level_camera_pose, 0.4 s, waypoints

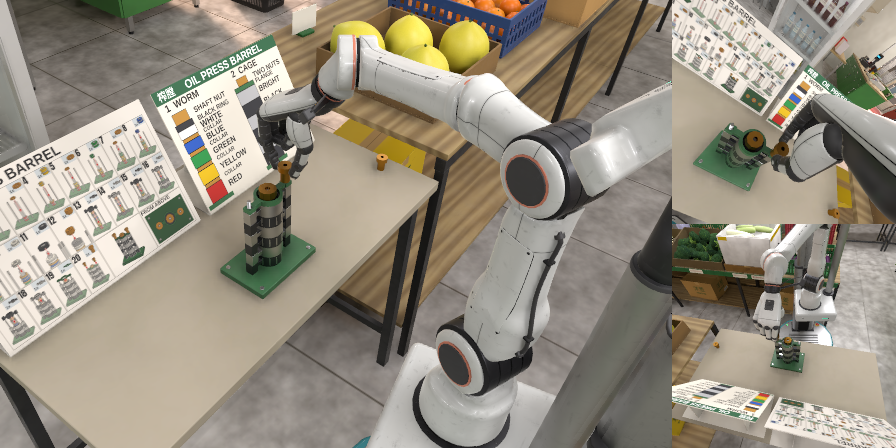R -60 726 968, 0 100 -1, -81 1 58, 10, tips 21 43 176, 22 88 178, 9 62 105, -14 57 93, -30 56 83. Base. Camera 959, 4 67 74, 100 -6 0
R485682492500600499419501558010t500500500i500500500m500500500r500500500l500500500 B500500500

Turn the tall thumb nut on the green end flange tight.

R485682492500600500448500585000t503526492i504473490m500500491r500500493l501502494
